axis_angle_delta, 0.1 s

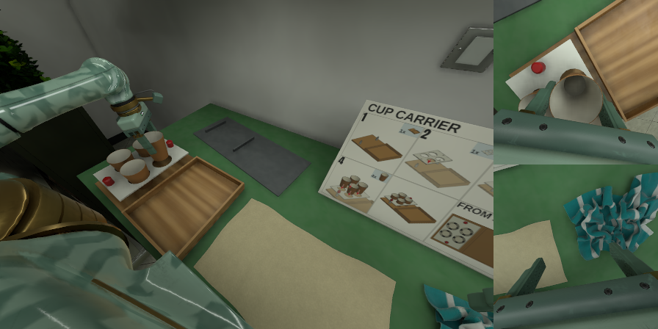R 380 -283 176, 0 0 -100, 0 -100 0, 110. L 354 552 139, 11 -11 -99, -71 -70 0, 67. Base. Head 34 46. Camera 169 46 489, 57 39 -72, 56 -83 0

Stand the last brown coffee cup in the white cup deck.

right position: 0.0 0.0 0.0
left position: -0.1 0.3 -2.1; rotation: -0.17 -0.56 0.81 0.1; gripper: 6.6
base: 0.0 0.0 0.0
